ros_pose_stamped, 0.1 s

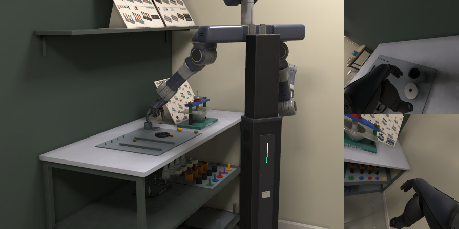R 355 -398 152, 0 0 -100, 100 0 0, 84, tips 15 -3 124, 23 96 125, 7 96 125, -10 40 66, -22 39 60. L 549 295 66, 0 0 -100, 10 -99 0, 79, tips 15 1 125, 24 -94 125, 7 -94 126, -10 -40 66, -21 -39 60. Base. Camera -1967 1197 644, 91 -36 -20, -37 -93 -1
right_pose: {position: {x: 0.3546, y: -0.3979, z: 0.1520}, orientation: {x: 0.708, y: 0.706, z: 0.000, w: 0.000}}
right_gripper: {position: 0.0839}
right_thumb: {thumb_x: 0.0153, thumb_y: -0.0025, thumb_z: 0.1242}
right_index: {index_x: 0.0234, index_y: 0.0965, index_z: 0.1253}
right_middle: {middle_x: 0.0066, middle_y: 0.0963, middle_z: 0.1252}
right_ring: {ring_x: -0.0100, ring_y: 0.0404, ring_z: 0.0656}
right_little: {little_x: -0.0216, little_y: 0.0387, little_z: 0.0597}
left_pose: {position: {x: 0.5494, y: 0.2952, z: 0.0665}, orientation: {x: -0.999, y: -0.050, z: 0.002, w: 0.001}}
left_gripper: {position: 0.0795}
left_thumb: {thumb_x: 0.0149, thumb_y: 0.0005, thumb_z: 0.1246}
left_index: {index_x: 0.0235, index_y: -0.0937, index_z: 0.1254}
left_middle: {middle_x: 0.0067, middle_y: -0.0942, middle_z: 0.1256}
left_ring: {ring_x: -0.0095, ring_y: -0.0405, ring_z: 0.0661}
left_little: {little_x: -0.0213, little_y: -0.0387, little_z: 0.0598}
base: {forward: 0.0000, left: 0.0000, turn_left: 0.000}

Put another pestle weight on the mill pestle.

right_pose: {position: {x: 0.3544, y: -0.3980, z: 0.1516}, orientation: {x: 0.708, y: 0.706, z: 0.000, w: 0.000}}
right_gripper: {position: 0.0841}
right_thumb: {thumb_x: 0.0151, thumb_y: -0.0031, thumb_z: 0.1243}
right_index: {index_x: 0.0234, index_y: 0.0971, index_z: 0.1253}
right_middle: {middle_x: 0.0065, middle_y: 0.0961, middle_z: 0.1253}
right_ring: {ring_x: -0.0101, ring_y: 0.0404, ring_z: 0.0656}
right_little: {little_x: -0.0213, little_y: 0.0386, little_z: 0.0598}
left_pose: {position: {x: 0.5497, y: 0.2950, z: 0.0560}, orientation: {x: -0.999, y: -0.049, z: 0.000, w: 0.001}}
left_gripper: {position: 0.0796}
left_thumb: {thumb_x: 0.0154, thumb_y: 0.0007, thumb_z: 0.1246}
left_index: {index_x: 0.0235, index_y: -0.0939, index_z: 0.1254}
left_middle: {middle_x: 0.0067, middle_y: -0.0944, middle_z: 0.1256}
left_ring: {ring_x: -0.0096, ring_y: -0.0406, ring_z: 0.0656}
left_little: {little_x: -0.0212, little_y: -0.0386, little_z: 0.0598}
base: {forward: 0.0001, left: 0.0002, turn_left: 0.000}
